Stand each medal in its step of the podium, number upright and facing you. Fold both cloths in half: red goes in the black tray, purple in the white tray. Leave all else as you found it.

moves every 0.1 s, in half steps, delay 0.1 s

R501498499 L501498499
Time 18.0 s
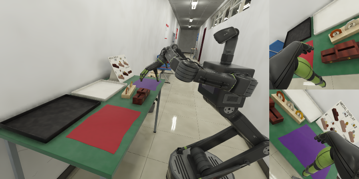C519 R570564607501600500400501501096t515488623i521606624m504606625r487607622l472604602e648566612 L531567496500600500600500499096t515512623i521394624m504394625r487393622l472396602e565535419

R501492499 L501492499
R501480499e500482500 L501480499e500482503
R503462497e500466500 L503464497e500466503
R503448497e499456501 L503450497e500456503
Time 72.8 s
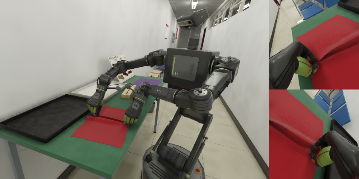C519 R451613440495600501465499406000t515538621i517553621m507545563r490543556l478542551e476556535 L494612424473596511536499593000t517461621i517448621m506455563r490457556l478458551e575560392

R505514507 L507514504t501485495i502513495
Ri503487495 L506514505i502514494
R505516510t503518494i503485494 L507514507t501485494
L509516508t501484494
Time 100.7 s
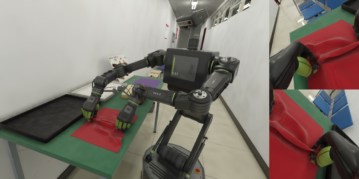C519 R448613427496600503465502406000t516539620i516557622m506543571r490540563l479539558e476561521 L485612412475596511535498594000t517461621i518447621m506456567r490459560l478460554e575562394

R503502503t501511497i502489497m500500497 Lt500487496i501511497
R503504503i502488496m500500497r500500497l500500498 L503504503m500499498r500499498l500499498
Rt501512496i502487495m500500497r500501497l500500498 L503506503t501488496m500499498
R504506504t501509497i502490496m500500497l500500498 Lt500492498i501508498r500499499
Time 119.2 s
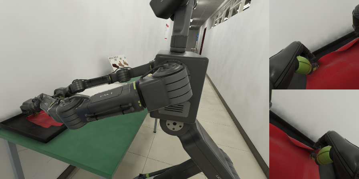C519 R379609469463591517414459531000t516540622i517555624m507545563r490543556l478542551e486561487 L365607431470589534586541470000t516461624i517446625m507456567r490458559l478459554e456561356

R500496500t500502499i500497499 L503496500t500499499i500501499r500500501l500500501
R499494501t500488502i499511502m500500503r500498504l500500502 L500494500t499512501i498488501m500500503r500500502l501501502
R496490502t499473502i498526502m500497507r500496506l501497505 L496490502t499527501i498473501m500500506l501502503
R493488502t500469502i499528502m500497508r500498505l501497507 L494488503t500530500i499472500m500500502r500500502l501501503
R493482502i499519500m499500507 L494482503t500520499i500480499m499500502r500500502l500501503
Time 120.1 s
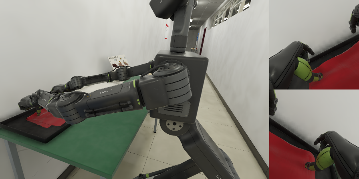C519 R376604470463591517414459531042t515507625i515586626m506543574r490540564l478539560e485558487 L363602432470589534586541470042t515492624i515414625m506456574r490459564l478461559e455557358

R524440495r500500502 L528434485r500501501
R534428493 L537424477r500501501
R542424492 L547422469
R555430490500500497500e515470540 L558432463496500496500e498476431
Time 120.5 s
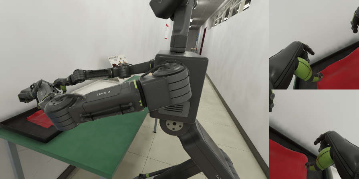C519 R382591469463591518414459531043t516507625i515586626m506543574r490540566l478539560e487555493 L369588428470589534586541470043t515493624i515414625m506456574r490459565l478461559e453555346

R565438488497498492500 L567442459491496489500e498468436
R576448488495496487500 L576452452488494486500e501466439
R583458486494494483500 L581464449488494486500
R587466484494494483500 L584472449488494486500
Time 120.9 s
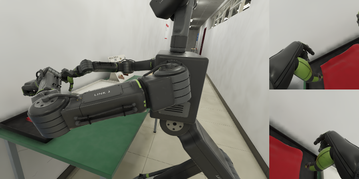C519 R396579467468594515411465530043t516507625i515586626m506543574r490540566l479539560e491549502 L384576419474593528589534470043t515493624i515414625m506456574r490460566l478461559e453549331

R587468484494494483500 L585474448487494485500
R589470486494494483500 L584472446487494485500
R590470484494494483500e523480529 L584472446487494485500e512470457
R590470484494494483500e521478524 L585472448487494485500e511468461
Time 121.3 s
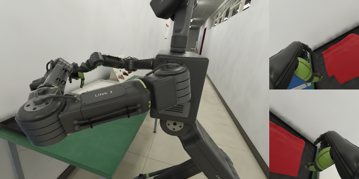C519 R415572464478597509407477527043t516507625i515586626m506543574r490540566l479539560e497546510 L402571407482597518593523472043t515493624i515414625m506456574r490460566l478461559e456545319

R590470484494494483500e521480522 L584472449488494486500e511472464
R590470484494496483500e518482519 L585472448489494485500e514474467
R588470483494496483500e515482516 L584474446488494484500e514474470
R584470485495494485500e515482513 L581472449487494485500e510474474
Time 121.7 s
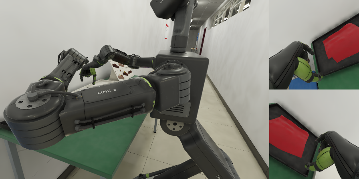C519 R435566460489599504404488524043t516507625i515586626m506543574r490540566l479539560e502542515 L420565395491599509596512476043t515493624i515414625m506456574r490460566l478461559e459539311

R579474488495494485500e513484512 L577474454488496486500e512476478
R565478488495496487500e509486508 L565478462491496489500
R548484489495498490500 L547484472492496490500
R528490493 L528492485
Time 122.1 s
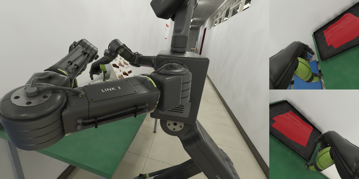C519 R451561458498600501402497521043t516507625i515586626m506543574r490540566l479539560e506538518 L435561385498600502598503479043t515493624i515414625m506456574r490460566l478461559e462535305

R513494498 L511496494
L503498497499500499500
hold
hold
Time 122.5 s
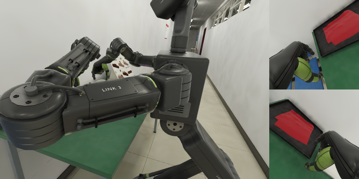C519 R453560457499600500402499521043t516507625i515586626m506543574r490540566l479539560e506538519 L437560384500600500598500479043t515493624i515414625m506456574r490460566l478461559e462534304

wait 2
L501496501
L500496503
L501498501
hold
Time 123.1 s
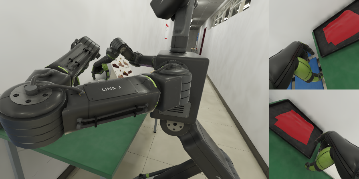C519 R453560457499600500402499521043t516507625i515586626m506543574r490540566l479539560e506538519 L437560384500600500598500479043t515493624i515414625m506456574r490460566l478461559e462533305

hold
L490504508501500501500t500495500i500505500
L474512517503502503500
L456522530505504507500t500495500i500505500
L442530540506504508500t500496500i500505500
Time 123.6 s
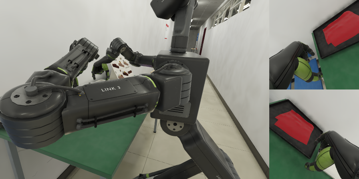C519 R453560457499600500402499521043t516507625i515586626m506543574r490540566l479539560e506538519 L435561386499600501598501479037t515489624i515417625m506456574r490460566l478461559e461534306

L434536543508502510500t500496500i500505500
L431538546509502511500i500505500e487522529
L430536547509504511500t500496500i500505500
L429536546509504511500t500496500i500505500
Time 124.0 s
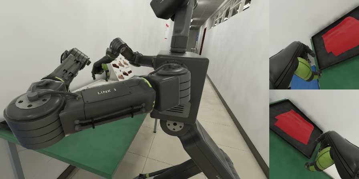C519 R453560457499600500402499521043t516507625i515586626m506543574r490540566l479539560e506538519 L420569395493600506597508477030t515485624i515423626m506456574r490460566l478461559e459540311

L429538546508504512500t500496500i500505500
L429538546509504514500t500496500i500505500
L430536547510504512500t500496500i500505500
L430536547509504511500t500496500i500506500
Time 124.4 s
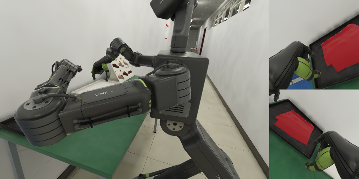C519 R453560457499600500402499521043t516507625i515586626m506543574r490540566l479539560e506538519 L404577406486598512595517474022t515480624i515429626m506456574r490460566l478461559e456546319

L427538547509504511500t500496500i500506500e490520550
L429536546510502512500t500496500i500506500
L435536541509502514500t500496500i500506500
L444540538509504514500t500496500i501506500
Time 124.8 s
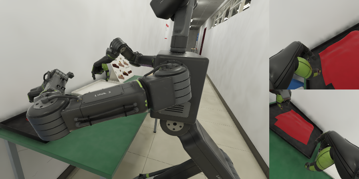C519 R453560457499600500402499521043t516507625i515586626m506543574r490540566l479539560e506538519 L388585416479596519593525473014t515475624i515436626m506456574r490460566l478461559e454550330

L453540531t500496500i501505500
L463542526t500496500
L471544523503500503500t500496500
L478548518t500495500
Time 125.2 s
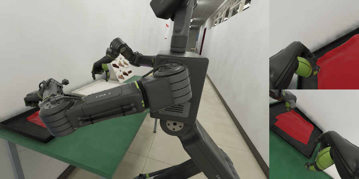C519 R453560457499600500402499521043t516507625i515586626m506543574r490540566l479539560e506538519 L377594423475594523591531472006t515471624i516443626m506456574r490460566l478461559e454555340

L484542512t500495500
L490532508t500495500
L497518503t500498499i500503499
L500504500t500494498i501508497m500500499r500500499l501499499
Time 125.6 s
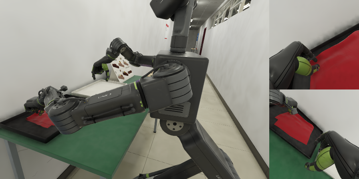C519 R453560457499600500402499521043t516507625i515586626m506543574r490540566l479539560e506538519 L373604427474594524591532473000t515465624i516443626m506456574r490460566l478461559e455559347

Lt500499500i499500500m500500501r500500501l501500500
Li499497501m500500501r500500501
hold
hold
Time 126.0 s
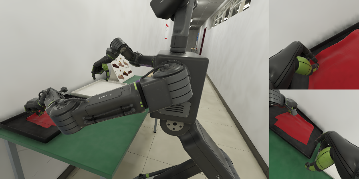C519 R453560457499600500402499521043t516507625i515586626m506543574r490540566l479539560e506538519 L373605427474594524591532473000t515462624i516445625m506456574r490460566l479461559e455560348

L501496496
hold
hold
hold
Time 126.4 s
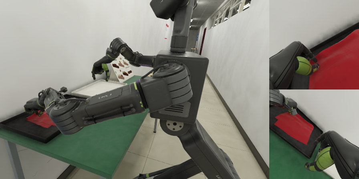C519 R453560457499600500402499521043t516507625i515586626m506543574r490540566l479539560e506538519 L373605427474594524591532473000t515463624i516444625m506456575r490460566l479461560e455560348

L501504499
L500518500
L500522500
L500514497
L501506499
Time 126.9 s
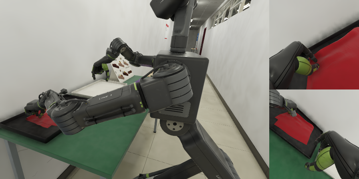C519 R453560457499600500402499521043t516507625i515586626m506543574r490540566l479539560e506538519 L373608427474594524591532473000t515463624i516444625m506456575r490460566l479461560e455561349

L501502499
L503502497t499500500
L501504499t499501501
hold
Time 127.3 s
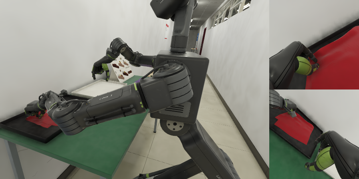C519 R453560457499600500402499521043t516507625i515586626m506543574r490540566l479539560e506538519 L373609427474593524591532473000t515462624i516444625m506456575r490460566l479461560e456562349

hold
L498502496
L494502497t499503501
L489504498t499504501
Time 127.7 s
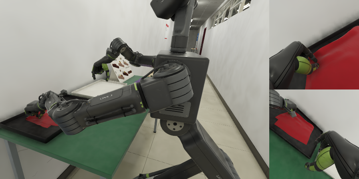C519 R453560457499600500402499521043t516507625i515586626m506543574r490540566l479539560e506538519 L372609427474593524591532473000t515461624i516444625m506456575r490460566l479461560e456562350

L484504499
L483504498
L483504498
L487504499t499504500
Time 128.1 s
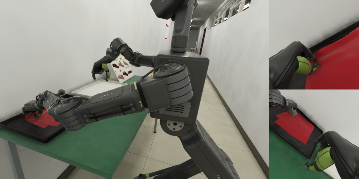C519 R453560457499600500402499521043t516507625i515586626m506543574r490540566l479539560e506538519 L369609427474593524591532473000t515462624i516444625m506456575r490460566l479461560e455560353

L494504497
hold
hold
hold
L503486497t499518501i499487500
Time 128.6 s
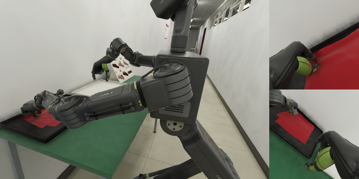C519 R453560457499600500402499521043t516507625i515586626m506543574r490540566l479539560e506538519 L367609428474593524591532473000t515463624i516444625m506456575r490460566l479461560e455560355

L507472495t499533500i499475500
L514462491499498499500t500543497i499473500
L522464485498494496500t500521499i500478500
L533474476496486486500t500504500
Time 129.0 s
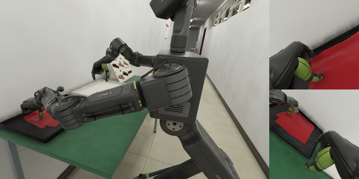C519 R453560457499600500402499521043t516507625i515586626m506543574r490540566l479539560e506538519 L369603426474594523591531474048t515500624i515418626m506456575r490460566l479461560e455559352

L542488468495478479500t502495501
L549496464493476475500t501496500
L549500464493474475500t500499500
L542500465492474476500e497488492
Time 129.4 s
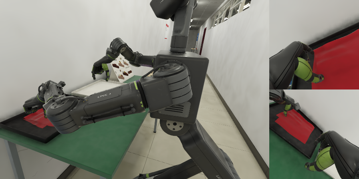C519 R453560457499600500402499521043t516507625i515586626m506543574r490540566l479539560e506538519 L378602420486598516598516488049t516497624i515410626m506456575r490460566l479461560e454558346

L540504471493478478500
L536510476496484483500
L533518481497490489500
L529520486497492492500
